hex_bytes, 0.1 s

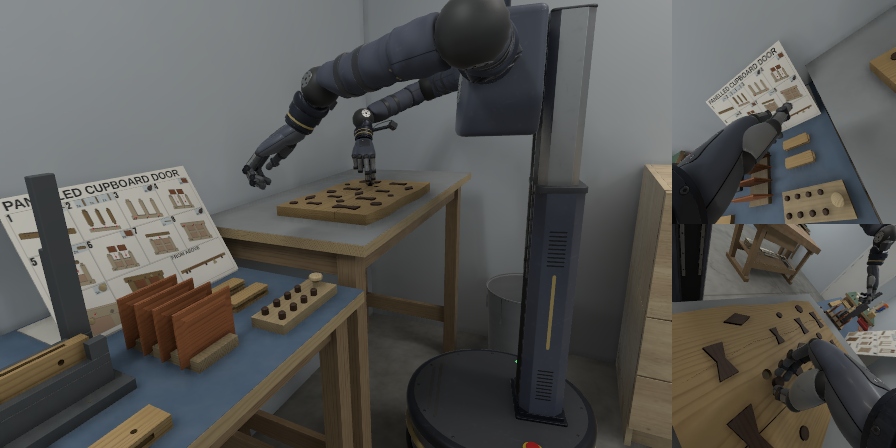R 100 241 1387, 0 100 -3, -6 -3 -100, 12, tips 15 33 124, 24 60 125, 6 60 125, -10 42 58, -22 40 53. L -122 160 864, 0 100 0, 95 0 -30, 0, tips 64 -96 80, 23 -81 105, 5 -84 111, -13 -78 106, -32 -69 91. Base. Camera 1133, -1 27 96, 100 5 0

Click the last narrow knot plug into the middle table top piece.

845816800800800800FFF800800800800800800800800800800800800800800800800800800800800800FFF800800800800800800800800800800800800800800800800800800
